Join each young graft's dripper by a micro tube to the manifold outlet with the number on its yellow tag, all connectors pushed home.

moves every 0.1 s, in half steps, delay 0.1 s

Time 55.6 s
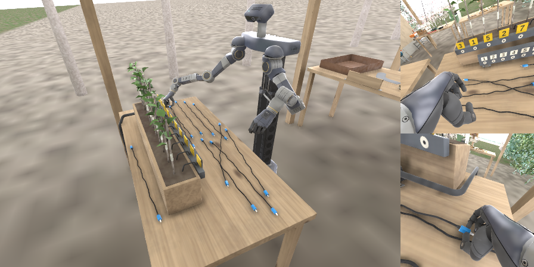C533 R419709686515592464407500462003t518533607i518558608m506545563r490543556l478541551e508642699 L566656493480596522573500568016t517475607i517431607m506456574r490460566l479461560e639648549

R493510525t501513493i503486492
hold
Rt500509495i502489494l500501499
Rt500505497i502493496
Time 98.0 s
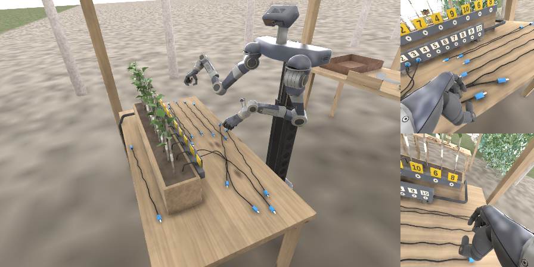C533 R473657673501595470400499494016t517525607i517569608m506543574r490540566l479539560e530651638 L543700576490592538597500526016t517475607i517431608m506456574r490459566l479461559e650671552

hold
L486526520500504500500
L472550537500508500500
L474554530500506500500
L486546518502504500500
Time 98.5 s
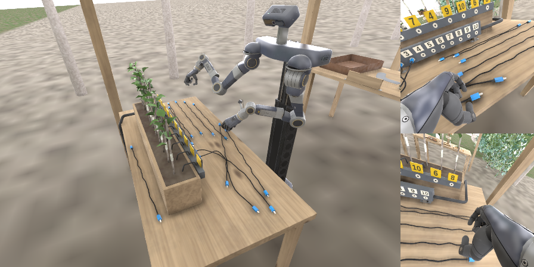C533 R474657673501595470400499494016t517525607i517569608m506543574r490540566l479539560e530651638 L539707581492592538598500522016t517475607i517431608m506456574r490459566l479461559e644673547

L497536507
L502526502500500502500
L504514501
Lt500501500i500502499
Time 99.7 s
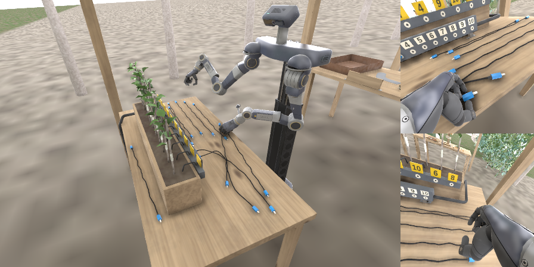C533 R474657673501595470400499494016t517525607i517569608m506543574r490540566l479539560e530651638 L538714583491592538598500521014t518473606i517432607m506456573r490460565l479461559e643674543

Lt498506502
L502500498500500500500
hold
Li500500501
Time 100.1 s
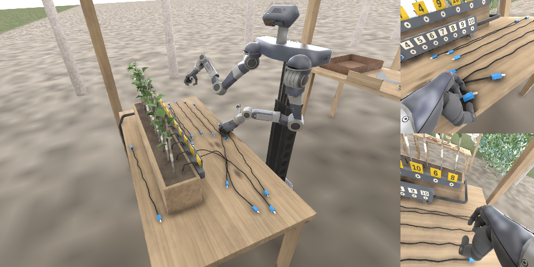C533 R474657673501595470400499494016t517525607i517569608m506543574r490540566l479539560e530651638 L538713583491592538598500521020t517477607i517428608m506457574r490460566l479461560e642674543

Lt499501501i500501501
Lt499501500
Lt499500500i500502500
Li500502500
L508504500t499499500i500503500
Lt499498500
hold
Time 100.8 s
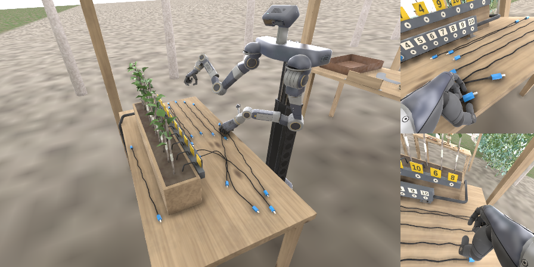C533 R473657673501595470400499494016t517525607i517569608m506543574r490540566l479539560e530651638 L538713583491592538598501521017t517476607i517431608m506457574r490460566l479461560e643674543

Lt499499500i500501500
hold
Li500501499
Lt499499499
hold
Li500499500
L502496498
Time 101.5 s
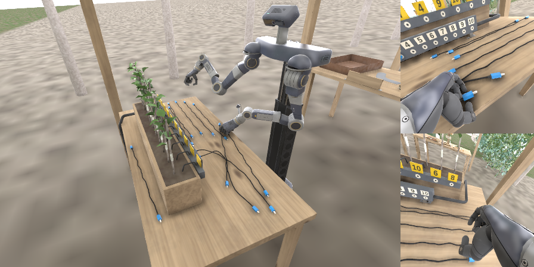C533 R474657673501595470400499494016t517525607i517569608m506543574r490540566l479539560e530651638 L538713583491592538598500521015t517474605i517432607m506457574r490460566l479461560e643674543

L502486498500496500500
L502474498502488498500t500500501
L502464498502480498500
L502458498505474497500t501500501
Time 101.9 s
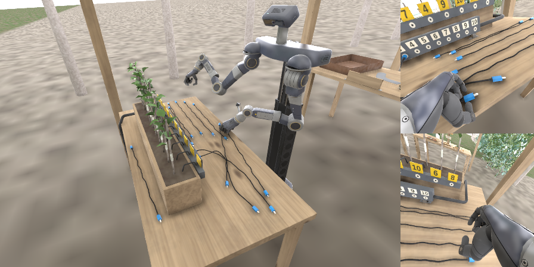C533 R473657673501595470400499494016t517525607i517569608m506543574r490540566l479539560e530651638 L538709583489592538596499529015t516474606i517432607m506457574r490460566l479461560e642674543

L502456498507470495500
L498458491505466497500
L491464482505464497500
L483474472507464495500
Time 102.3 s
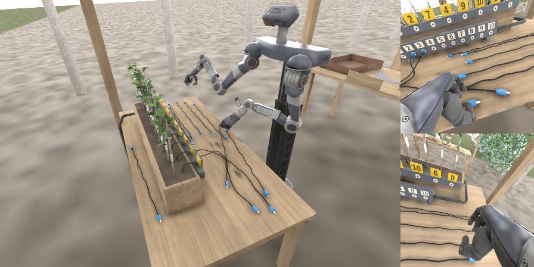C533 R474657673501595470400499494016t517525607i517569608m506543574r490540566l479539560e530651638 L537700581482591538585495552015t517474606i517431607m506457574r490460566l479461560e634676537

L476482465507464495500
L471486460507464495500
L466488455507464497500
L464490452505466497500
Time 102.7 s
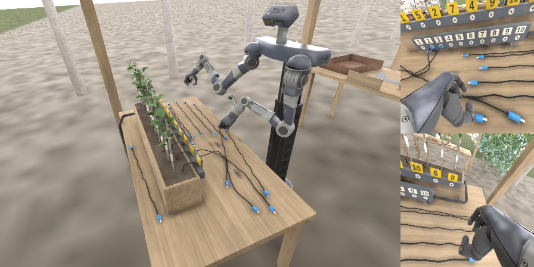C533 R473657673501595470400499494016t517525607i517569608m506543574r490540566l479539560e530651638 L530697572474589537567489573015t517474606i517431607m506457574r490460566l479461560e619675526

L464490452505466495500
L464492452507464495500
L464492452507464497500
L464494452505464497500
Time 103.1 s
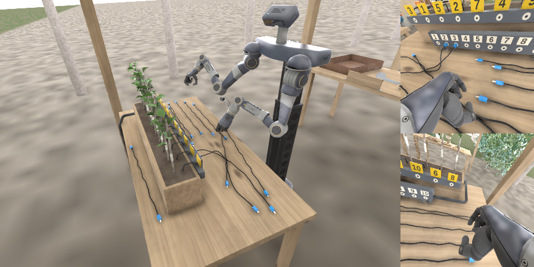C533 R473657673501595470400499494016t517525607i517569608m506543574r490540566l479539560e530651638 L521695562467588533545484588015t517474606i517431607m506457574r490460566l479461560e608672522

L464496452505464495500e449482488
L464500452507464495500e453480489
L464504452507464497500
L464508452505466497500
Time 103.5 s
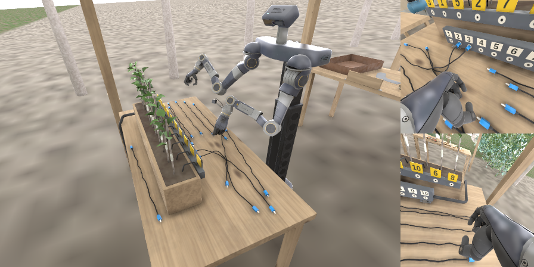C533 R473657673501595470400499494016t517525607i517569608m506543574r490540566l479539560e530651638 L511695550461588527515478596015t517474606i517431607m506457574r490460566l479461560e598668521

L464510454505466495500
L464510454507464497500
L464510452507464497500
L464510452505464495500
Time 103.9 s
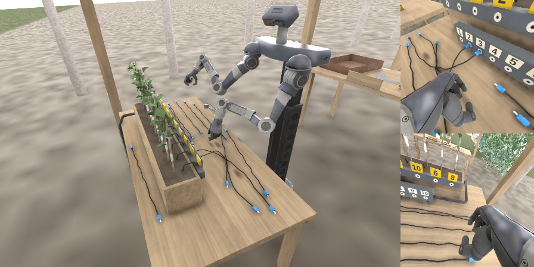C533 R473657673501595470400499494016t517525607i517569608m506543574r490540566l479539560e530651638 L503698541458588521492474596015t517474606i517431607m506457574r490460566l479461560e590664521

L464508452505466495500
L464508456505468497500
L463510460504472499500
L460510464504480499500
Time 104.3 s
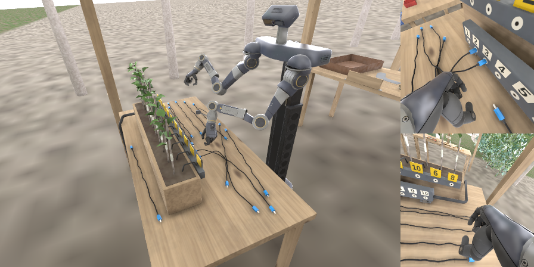C533 R473657673501595470400499494016t517525607i517569608m506543574r490540566l479539560e530651638 L493700530456589513466471589015t517474606i517431607m506457574r490460566l479461560e580658523

L459508470502486498500
L468504477500492500500
L480502486
L491502492
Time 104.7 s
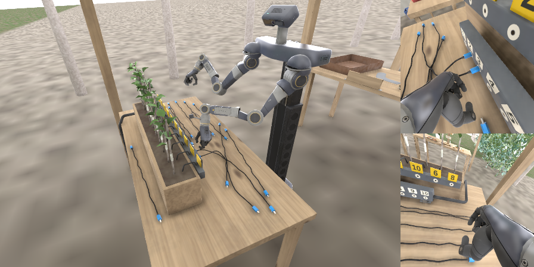C533 R473657673501595470400499494016t517525607i517569608m506543574r490540566l479539560e530651638 L486702526456589511461470587015t517474606i517431607m506457574r490460566l479461560e574652525

hold
L502498498
hold
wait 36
L513486509500512502500e511508486
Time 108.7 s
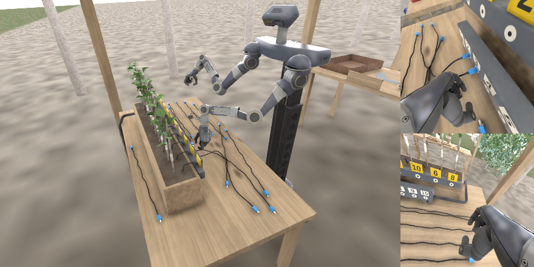C533 R473657673501595470400499494016t517525607i517569608m506543574r490540566l479539560e530651638 L486702526456589511462470587015t517474606i517431607m506457574r490460566l479461560e574652525

L525474519497524504500
L534470525495532503500
L538468526493536503500
L537468528493536505500
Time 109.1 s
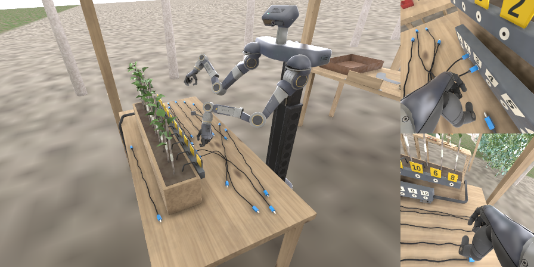C533 R474657673501595470400499494016t517525607i517569608m506543574r490540566l479539560e530651638 L492696531457589518483473595015t517474606i517431607m506457574r490460566l479461560e581658520

L537472530495536505500
L539480530495536505500
L541486530493536503500
L543492533493536503500e539520489
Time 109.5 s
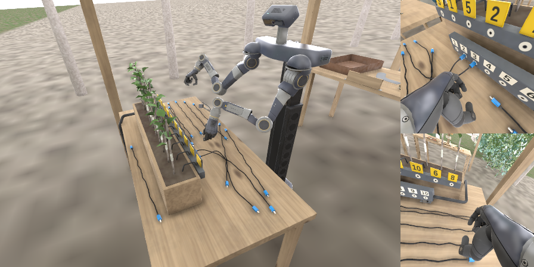C533 R473657673501595470400499494016t517525607i517569608m506543574r490540566l479539560e530651638 L499691537460588524507476597015t517474606i517431607m506457574r490460566l479461560e590664518

L542498535495534505500
L544500535495534505500
L544500535495536503500
L544500535495536503500
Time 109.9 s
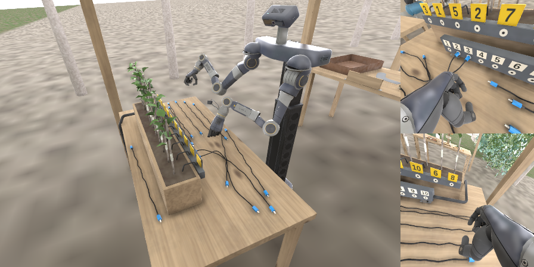C533 R474657673501595470400499494016t517525607i517569608m506543574r490540566l479539560e530651638 L510691546466589531537482591015t517474606i517431607m506457574r490460566l479461560e601669517

L544502535495536505500
L542502535493536505500
L542500535493536503500e551514512
L544500535495536503500e553514519
